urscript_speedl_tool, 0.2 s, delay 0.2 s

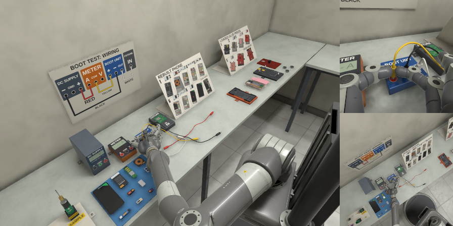R -196 839 834, -35 29 89, 93 0 37, 3, tips 0 -20 159, 30 94 176, 0 7 162, -30 95 177. Base. Camera 1721, -4 63 77, 100 6 0

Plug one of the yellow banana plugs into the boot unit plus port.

speedl(in_tool([-0.015, -0.007, 0.006, 0.00, 0.00, 0.00]), a=5)
rq_move(255)
set_thumb([0.000, 0.000, 0.000])
set_index([0.000, 0.000, 0.000])
set_middle([0.000, 0.000, 0.000])
set_ring([0.000, 0.000, 0.000])
set_base([0.000, 0.000, 0.00])
